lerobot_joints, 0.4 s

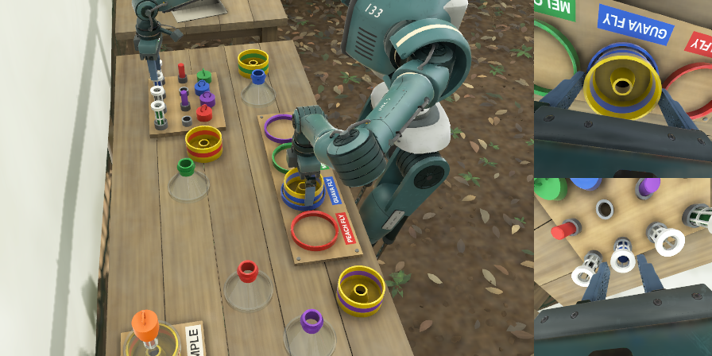R joints 86 23 -103 35 -80 78 -158, 636 -292 110, 0 0 -100, 19 98 0, 43. L joints 90 49 -124 133 -115 66 -90, 286 181 50, 0 0 -100, 0 100 0, 110. Torso joints 446. Base. Camera 541 1125 1053, -12 -69 -71, -99 17 0
{"right_j1.pos": 85.8, "right_j2.pos": 22.8, "right_j3.pos": -102.9, "right_j4.pos": 34.7, "right_j5.pos": -80.3, "right_j6.pos": 78.3, "right_j7.pos": -157.6, "right_grip.pos": 39, "left_j1.pos": 89.9, "left_j2.pos": 48.8, "left_j3.pos": -124.2, "left_j4.pos": 133.3, "left_j5.pos": -115.3, "left_j6.pos": 65.8, "left_j7.pos": -89.8, "left_grip.pos": 100, "t1.pos": 445.6, "forward.pos": 0.0, "left.pos": 0.0, "turn_left.pos": 0.0}

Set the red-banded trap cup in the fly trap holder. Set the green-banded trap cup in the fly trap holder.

{"right_j1.pos": 88.3, "right_j2.pos": 30.7, "right_j3.pos": -103.8, "right_j4.pos": 48.9, "right_j5.pos": -81.7, "right_j6.pos": 77.4, "right_j7.pos": -151.3, "right_grip.pos": 88, "left_j1.pos": 94.3, "left_j2.pos": 46.5, "left_j3.pos": -119.5, "left_j4.pos": 133.1, "left_j5.pos": -106.7, "left_j6.pos": 69.0, "left_j7.pos": -90.9, "left_grip.pos": 100, "t1.pos": 445.6, "forward.pos": -0.2, "left.pos": 0.1, "turn_left.pos": 0.0}
